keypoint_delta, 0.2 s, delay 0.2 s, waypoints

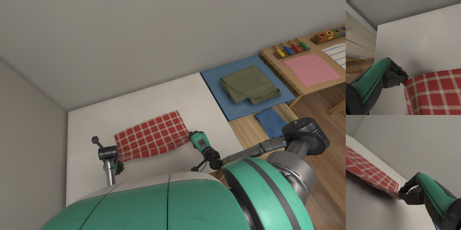R 23 837 347, -28 81 51, -39 -58 72, 0, tips 15 44 124, 22 50 126, 8 51 125, -13 47 122, -28 49 109. L -359 835 230, 19 90 40, 65 -42 63, 0, tips 13 -53 122, 22 -54 127, 3 -49 126, -12 -47 122, -28 -49 109. Base. Camera 1714, -8 86 51, 100 9 0

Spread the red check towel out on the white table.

R502503496501502498498496505t506540476i496475486m497487493l500500500 L502502497500501499500501499t508465477i496528486m502514492r500500500l500500500 B500499500
